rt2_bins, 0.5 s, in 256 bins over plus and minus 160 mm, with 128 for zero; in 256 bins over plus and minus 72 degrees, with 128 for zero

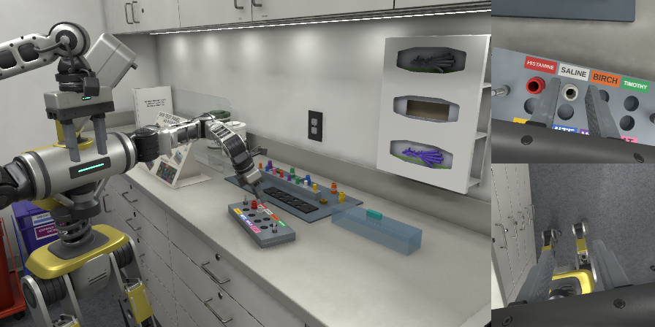R 369 -135 406, 0 0 -100, 0 -100 0, 47. L 327 463 91, 20 36 -91, 88 -48 0, 31. Base. Camera 1080 -510 610, -61 73 -31, 77 63 -4

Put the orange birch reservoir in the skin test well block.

0 128 128 128 128 128 128 147 148 213 144 134 125 128 136 128 128 128
